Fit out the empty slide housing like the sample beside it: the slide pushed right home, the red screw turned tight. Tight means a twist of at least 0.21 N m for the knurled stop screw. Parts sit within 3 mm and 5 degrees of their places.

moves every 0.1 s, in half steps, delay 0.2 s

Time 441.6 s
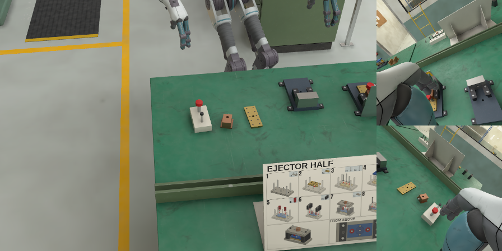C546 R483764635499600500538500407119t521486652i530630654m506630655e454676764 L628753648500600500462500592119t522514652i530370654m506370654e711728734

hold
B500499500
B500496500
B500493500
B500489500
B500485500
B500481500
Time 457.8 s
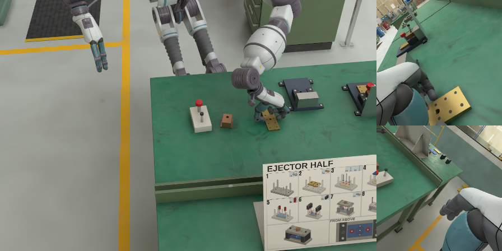C546 R404764602499600500538500407119t521486652i530630654m506630655e375676732 L576830574500600500401500484026t524474634i525410636m509446592e597753671

Lt501491500i502510495m500500497
Lt502480496i503515493m500501496
Lt502479496i503516493m500500496
L500508500t502479493i503518493m500500496
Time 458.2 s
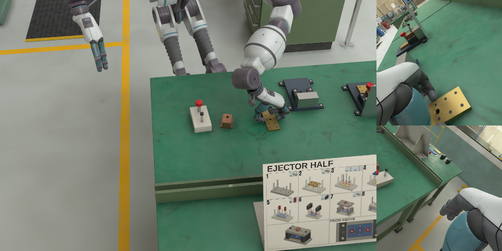C546 R404764602499600499538500407119t521486652i530630654m506630655e375676732 L576831574500600500401500484026t524476636i525413635m509445591e597753671

L500504500m500500496
L500498500t502480493m500500496
L500492500m500500496
L500484500e496486498
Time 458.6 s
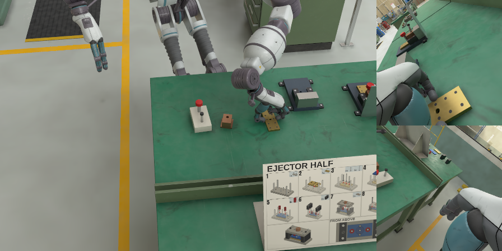C546 R404764602499600500538500407119t521486652i530630654m506630655e375676732 L576831574500600500401500484025t524474635i526413635m509446586e597753671

L500476500m500500496e497480501
L499470502
L499468502
L500470500m500499498
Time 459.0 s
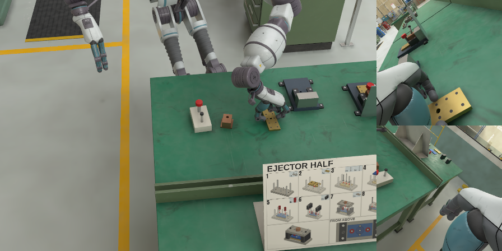C546 R404764602499600500538500407119t521486652i530630654m506630655e375676732 L576828574500600500401500484024t524474635i526412636m509446581e596751671

L500480500
hold
hold
hold
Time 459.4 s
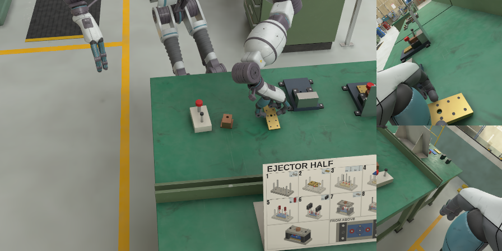C546 R404764602499600500538500407119t521486652i530630654m506630655e375676732 L576823574500600500401500484025t525474635i526413636m509445579e597749672

L500508500
L500520500
L500528500
L500526500t501486495i502514494
L500516500t500495498i500505498
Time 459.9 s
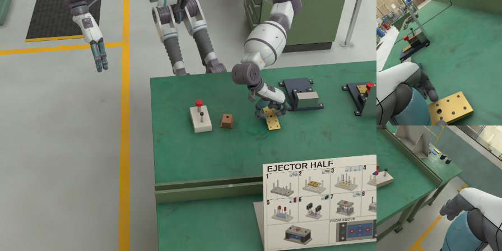C546 R404764602499600500538500407119t521486652i530630654m506630655e375676732 L576826574500600500401500484025t525474636i526413636m509445578e597750671

Lt500501500i500499500
hold
Lt500501500i500498500
Lt500502500i500498500
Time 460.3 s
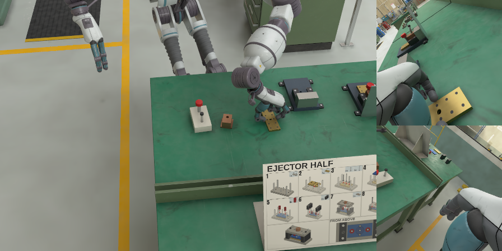C546 R404764602499600500538500407119t521486652i530630654m506630655e375676732 L576829574500600500401500484025t525474635i525413636m509445578e597752671

Lt500503500i500496500m500501503
Lt497505504i498494504m500500507
Lt499503503m500499509
Lt500501501i499497502m500500508
Lt500500499m500500506
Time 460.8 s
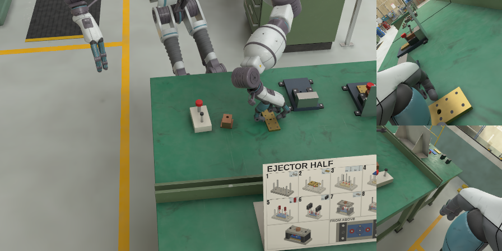C546 R404764602499600500538500407119t521486652i530630654m506630655e375676732 L576829574500600500401500484031t524478636i525408637m509445582e597752671

L500502500t500500499m500501505
L500506500
L500506500
L500506500
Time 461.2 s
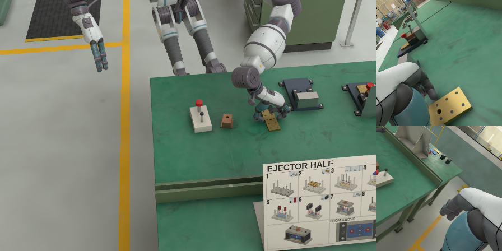C546 R404764602499600500538500407119t521486652i530630654m506630655e375676732 L576829574500600500401500484034t523479637i524405639m509445591e597752671

hold
Li499500501
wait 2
L501504498500498500500
L501504498500496500500
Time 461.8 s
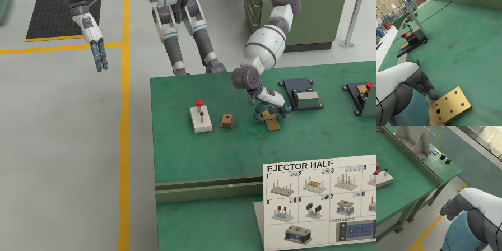C546 R404764602499600500538500407119t521486652i530630654m506630655e375676732 L576830574500600500401500484033t523479637i524405639m509446592e597753671

L499508497502496501500
L499512497
hold
L501512498499500502500t501498497i501501498
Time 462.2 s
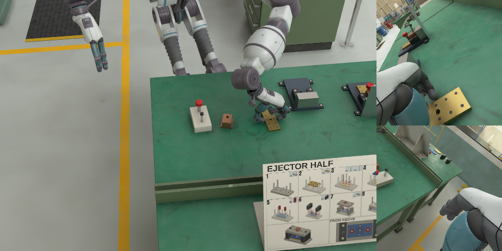C546 R404764602499600500538500407119t521486652i530630654m506630655e375676732 L576830574501600500402501482033t523479637i524405639m509446592e596753671

Lt501494496i501505496
Lt501491497i502508497
Lt500501501i502510499
Lt500502502i500501500
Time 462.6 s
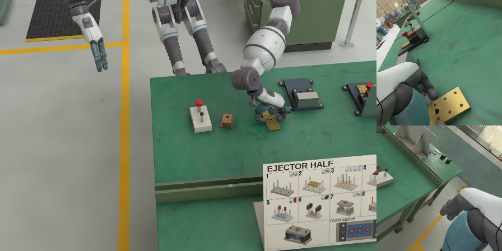C546 R404764602499600500538500407119t521486652i530630654m506630655e375676732 L576831574501600500402501482028t524476634i524408635m509446592e595754670

Lt500495500i500506498m500500498
Lt501485497i501512495m500501496
Lt502479495i503517493
Lt502481495m500500496
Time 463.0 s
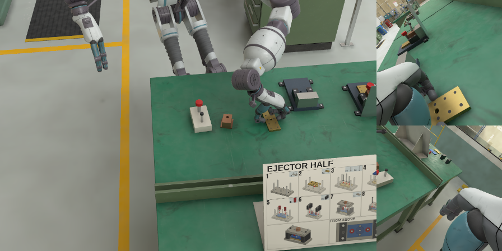C546 R404764602499600500538500407119t521486652i530630654m506630655e375676732 L576831574500600500402500482026t524475635i525411635m509446591e596754671

Lt502480492i503520492m500500496
Lm500500496
Li503520493m500500496
Lm500500496
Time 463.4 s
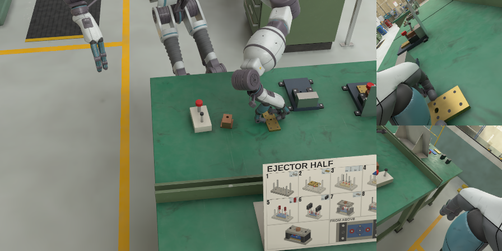C546 R404764602499600500538500407119t521486652i530630654m506630655e375676732 L576831574500600500402500482024t524474634i525412635m509446586e596754671

hold
L502500501m500499497
L502496501e501488503
L500492500
